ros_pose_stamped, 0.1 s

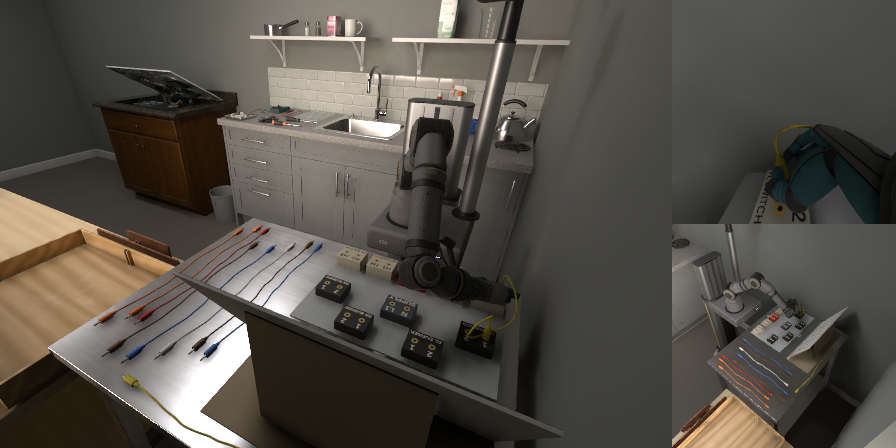R 364 290 149, -79 27 -55, 25 96 11, 0, tips 18 30 90, 16 48 92, 5 38 53. Base. Camera 1023 229 621, -78 -40 -49, -47 88 1
pose: {position: {x: 0.3641, y: 0.2902, z: 0.1493}, orientation: {x: -0.085, y: -0.877, z: -0.108, w: 0.460}}
gripper: {position: 0.0003}
thumb: {thumb_x: 0.0178, thumb_y: 0.0300, thumb_z: 0.0904}
index: {index_x: 0.0160, index_y: 0.0482, index_z: 0.0922}
middle: {middle_x: 0.0054, middle_y: 0.0376, middle_z: 0.0526}
base: {forward: 0.0000, left: 0.0000, turn_left: 0.000}

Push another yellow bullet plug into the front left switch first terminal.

pose: {position: {x: 0.3644, y: 0.2896, z: 0.1421}, orientation: {x: -0.079, y: -0.876, z: -0.124, w: 0.459}}
gripper: {position: 0.0000}
thumb: {thumb_x: 0.0170, thumb_y: 0.0487, thumb_z: 0.0789}
index: {index_x: 0.0192, index_y: 0.0293, index_z: 0.0790}
middle: {middle_x: 0.0054, middle_y: 0.0369, middle_z: 0.0532}
base: {forward: 0.0000, left: 0.0001, turn_left: 0.000}
